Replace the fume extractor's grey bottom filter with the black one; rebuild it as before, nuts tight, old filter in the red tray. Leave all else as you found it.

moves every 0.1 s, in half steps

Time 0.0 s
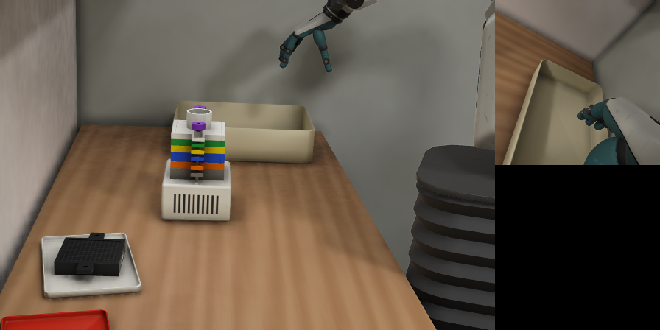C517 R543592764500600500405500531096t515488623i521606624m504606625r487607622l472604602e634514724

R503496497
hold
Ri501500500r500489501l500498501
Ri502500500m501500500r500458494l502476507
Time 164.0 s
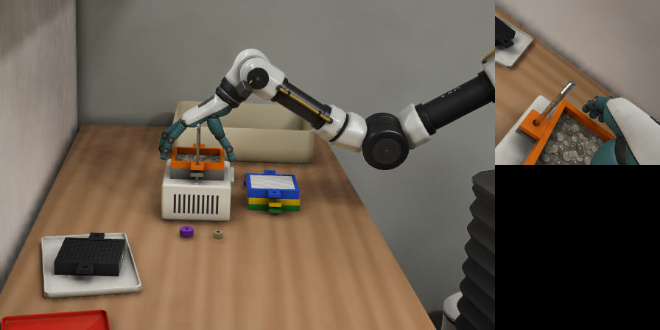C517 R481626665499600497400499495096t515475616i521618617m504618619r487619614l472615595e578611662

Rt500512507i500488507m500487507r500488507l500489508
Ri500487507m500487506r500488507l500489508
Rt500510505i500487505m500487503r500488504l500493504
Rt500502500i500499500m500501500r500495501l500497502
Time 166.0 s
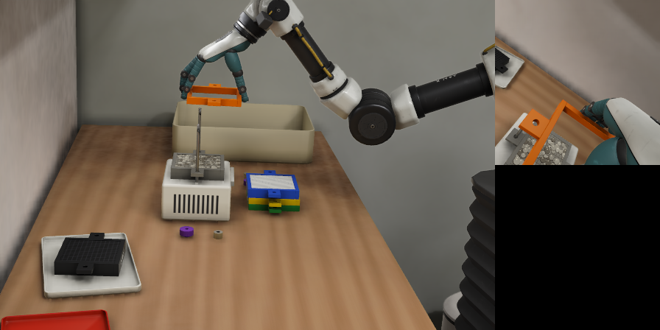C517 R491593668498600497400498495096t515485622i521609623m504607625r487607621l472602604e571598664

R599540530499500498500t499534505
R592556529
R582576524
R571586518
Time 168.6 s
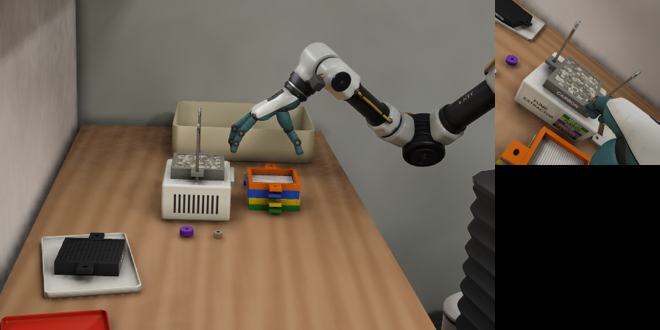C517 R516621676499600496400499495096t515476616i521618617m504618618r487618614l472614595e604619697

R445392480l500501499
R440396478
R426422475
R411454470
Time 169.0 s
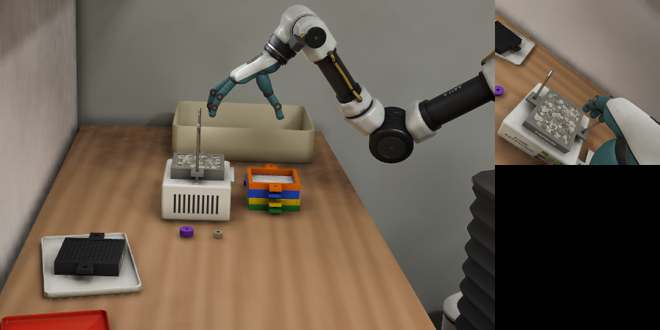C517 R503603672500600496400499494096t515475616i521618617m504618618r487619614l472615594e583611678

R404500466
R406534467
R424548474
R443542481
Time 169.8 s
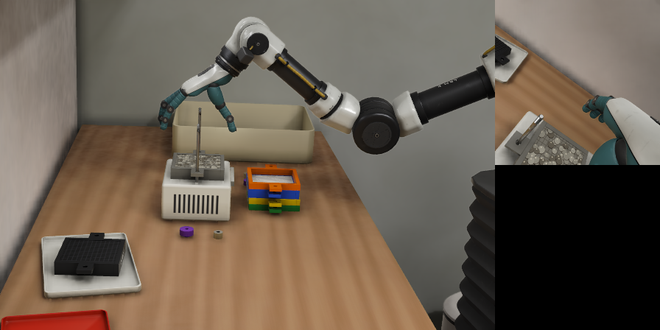C517 R481610665500600496400499494096t515475616i521618617m504618618r487619614l472615594e573602661

hold
hold
R504514499
R504532499
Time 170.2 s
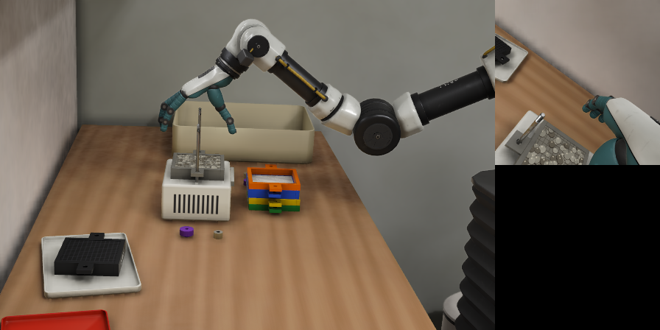C517 R481612665499600496400499494096t515475616i521618617m504618618r487619614l472615594e573603661

R506552498
R503558497500502500500
R503558497
R503548497
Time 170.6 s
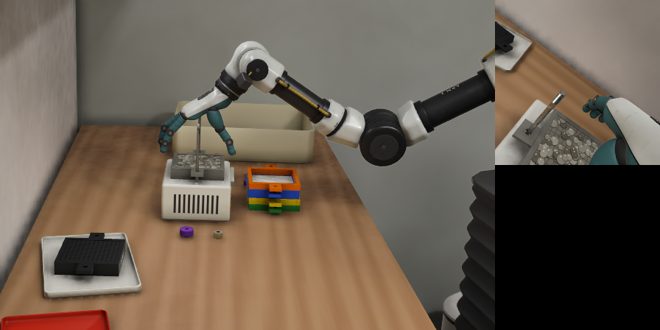C517 R481624665500600496400499495096t515475616i521618617m504618618r487619614l472615594e577609662

R504538499
R504530499
R504516499
hold
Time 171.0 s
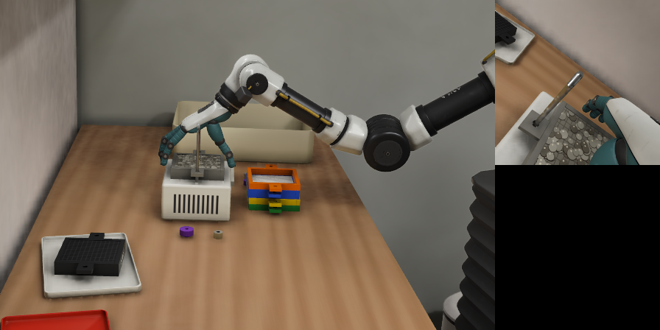C517 R481630665499600496400499495096t515475616i521618617m504618618r487619614l472615594e579612662

hold
Rt500502502i500495504m500495504r500495504l500495504
Rt500512507i500489507m500489507r500489507l500490508
Ri500488507m500488507r500488507l500489508
Rt500510505i500486506m500487504r500487504l500490507
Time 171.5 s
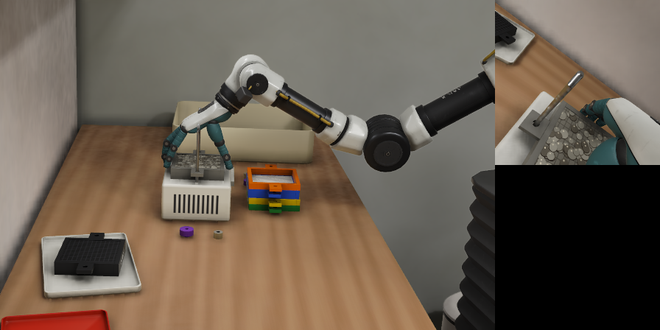C517 R481629665499600496400499495096t515481620i521611621m504612623r487612619l472609599e579612662

Rt500510503i500496501m500500499r500495501l500496503
Rt500525506i499490503m500499499r500497501
Rt501540506i499484503m500496500r500497501
Rt501542505i499480505m500491501r501493502
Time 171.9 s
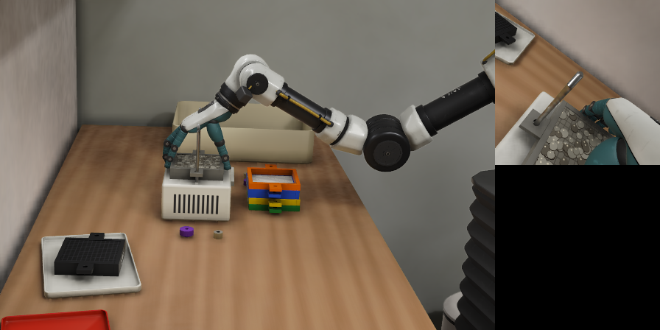C517 R481629665500600496400499495096t515486622i521609622m504608623r487608621l472602604e579612662

R502494499t501539504m500490501r501495501
R501476497i500479505
R501452497
R501426497
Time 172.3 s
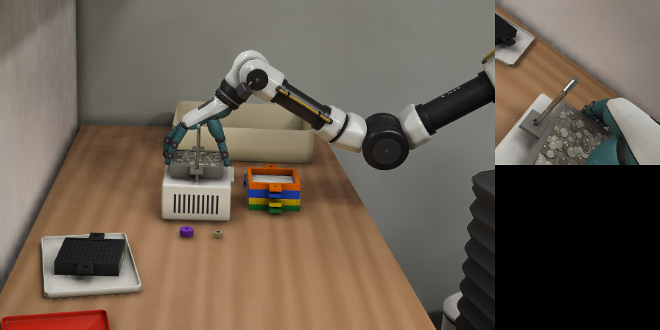C517 R481626664500600496400500495096t515487622i522609622m504608623r488608620l472602604e578610662

R502414499
R502410499
R502412499
R502412499
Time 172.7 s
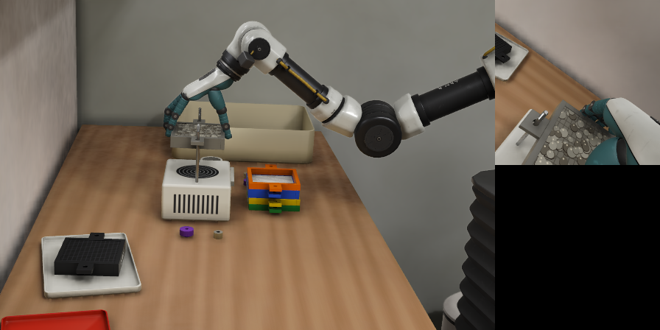C517 R481612665499600496400499495096t515487622i522609622m504608623r488608620l472602604e573603661

R504412499
R512420498501504502500
R523432498501510502500t500537504i499479505m500489502r500494502
R540456499500522500500
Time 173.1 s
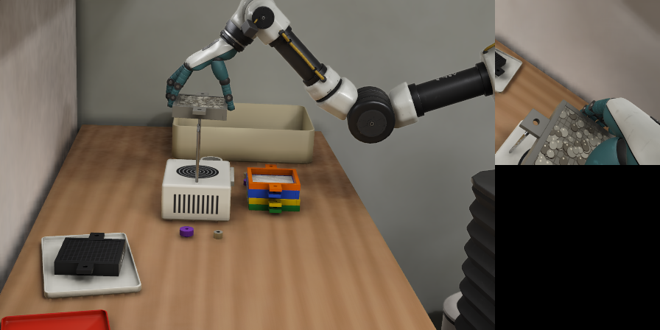C517 R483595665499600497400499498096t516487623i521610622m504608623r488608621l472602604e570596660

R553476499500532500500
R553490499500532500500
R542494499500526500500
R525496499
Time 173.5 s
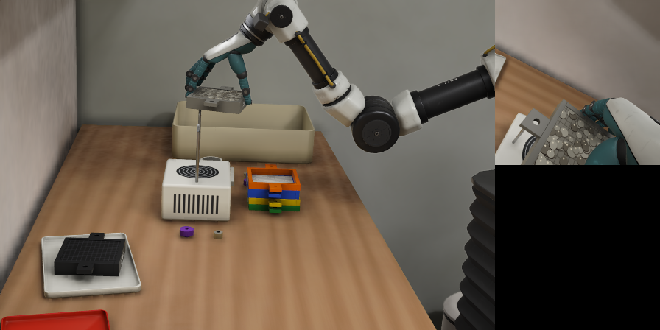C517 R492592665497600497402498518096t516487623i521610622m504608624r487608621l472602604e572601658

R512498498499506498500
hold
Rt499536504r500493502
hold
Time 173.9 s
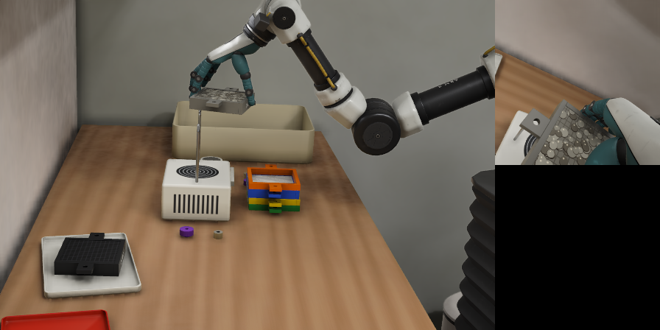C517 R493593665498600496402499521096t515487623i521610622m504608624r487608621l472602604e572602658

B502502503
B507508512
B515516524
B523524537
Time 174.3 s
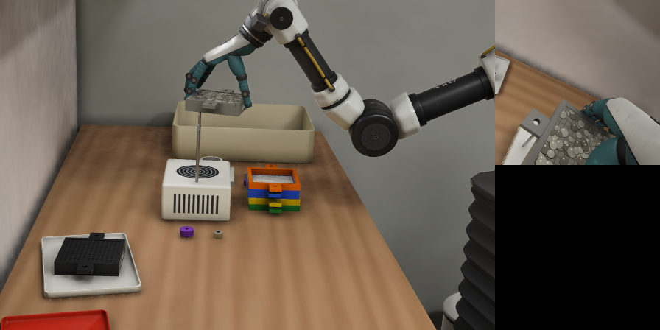C517 R491593659498600496402499518096t515487622i521610622m504608624r487608621l472602604e568602650

B530532548
Rt498535504r501493502 B535539557
B539543563
B541546568
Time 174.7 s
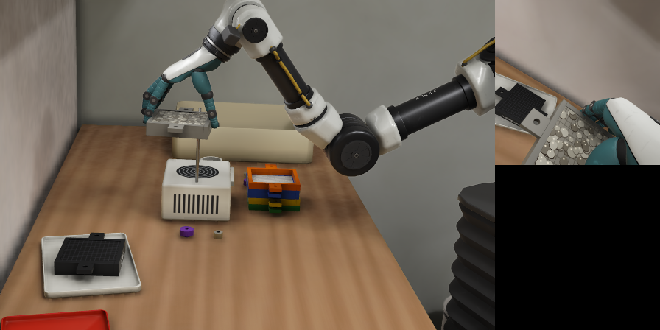C517 R474593607499600496400499501096t515487622i521609622m504608624r487608621l472602604e553602615

B542548570
B540547569
B538543564
B534539558
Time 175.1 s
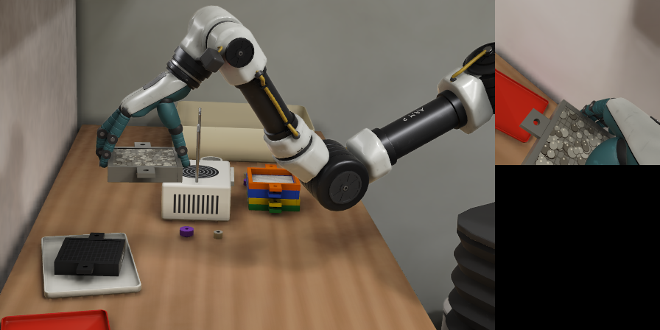C517 R466593552500600496402499483096t515487622i521609622m504608624r487608621l472602604e542602569

B529533549
B523525539
B517517527
B509509514
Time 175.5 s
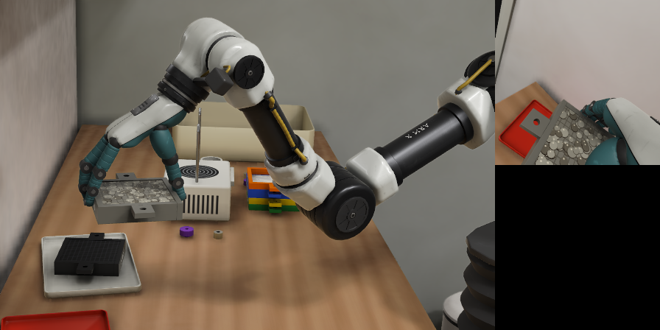C517 R468593508500600496405499469096t515487622i521609622m504608624r487608621l472602604e540602543

Rt499534504i500478505m501488501r500492502
hold
hold
hold
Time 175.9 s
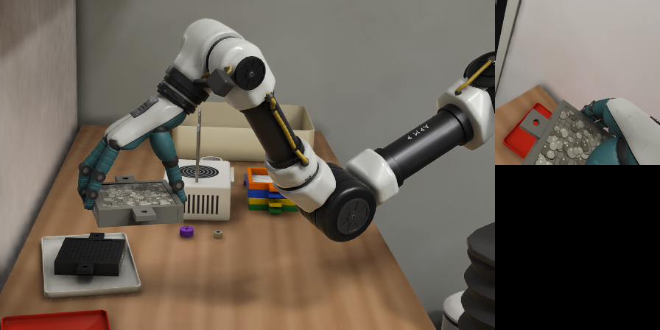C517 R468593508500600496405499468096t515486622i521609622m504608624r487607621l472602604e540602541

hold
hold
hold
hold
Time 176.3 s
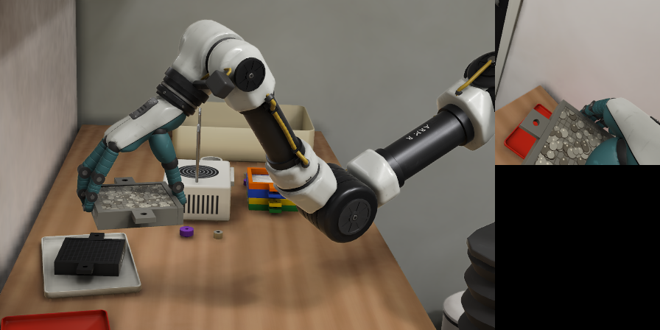C517 R468593506500600496405499468096t515486622i521609622m504608624r487607621l472602604e540602540

hold
hold
R502498499
R493514498500504500500
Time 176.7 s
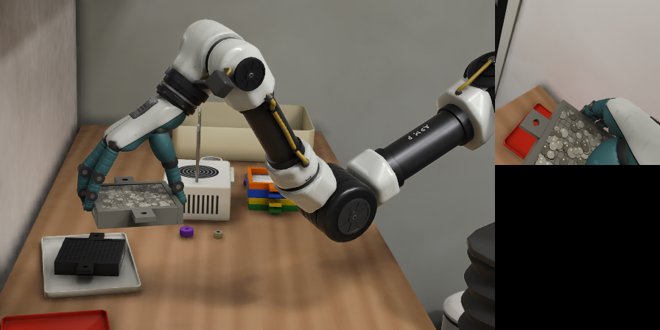C517 R468593506500600496405499468096t515486622i521609622m504608624r487607621l472602604e540602540

R480536497500508500500t499534505i499480505m500489502
R464562497500514500500
R455578494501516502500
R450588493501518502500t499534505r501492502
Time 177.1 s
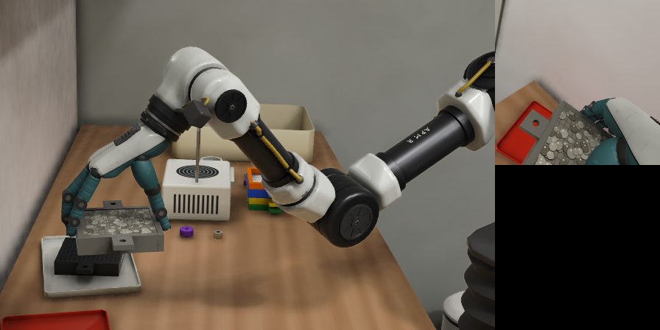C517 R462604506500600496403499476096t515485622i521608623m504607624r487607621l472602604e541605541

R450588493501518502500
R450588493500518500500
R450588493500518500500
R448588494501518502500
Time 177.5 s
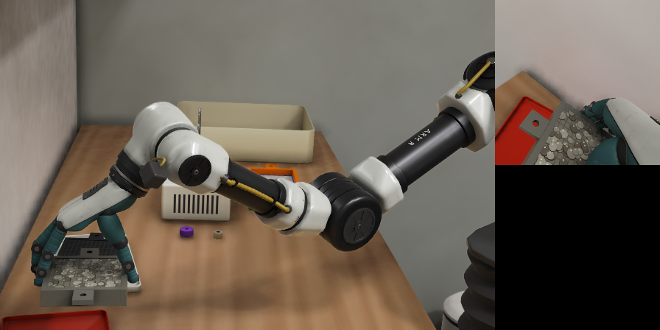C517 R452621505500600496401500486096t515485622i521608623m504607624r487606622l472602604e542605541

R450584493499518503500
R459570494499516503500
R471550496499512503500
R486524497
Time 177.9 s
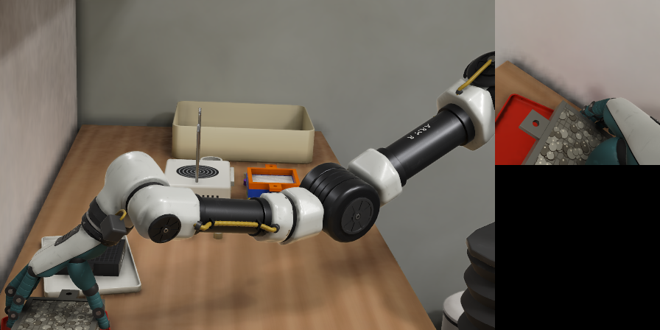C517 R442638504500600496400500498096t515485622i521608623m504607624r487606622l472602604e541600537

R497504499501502502500
hold
hold
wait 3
R504494500
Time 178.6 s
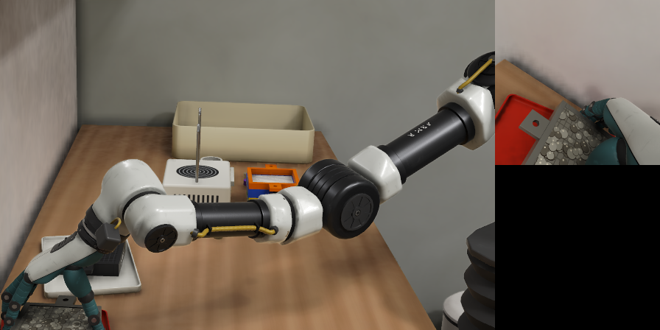C517 R441640503499600497400499499096t515485622i521608623m504607624r487606622l472602604e540599537

R506492500t500534505i500481504r500492502
hold
R504494500
hold
